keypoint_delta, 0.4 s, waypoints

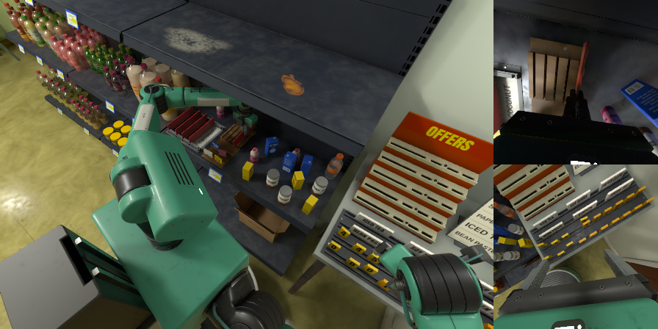R 340 544 108, 35 91 22, 54 0 -84, 110. L 4 847 824, 0 100 0, 81 0 -59, 3. Base. Camera 916, 1 81 59, 100 -2 0

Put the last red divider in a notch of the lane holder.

R500500500 L462469503496499502503499496 B500500500
